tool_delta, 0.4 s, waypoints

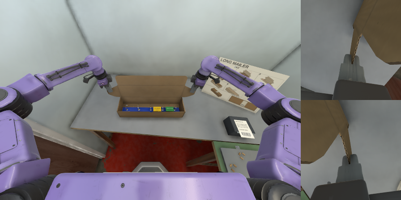R 288 508 468, -9 100 2, 24 0 97, 1. L -276 508 472, 9 100 2, 23 0 -97, 1. Base. Head 0 53. Camera 686, 0 80 60, 100 0 0

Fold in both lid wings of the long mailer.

R516462502493500587499 L516540503507500413499 B500500500
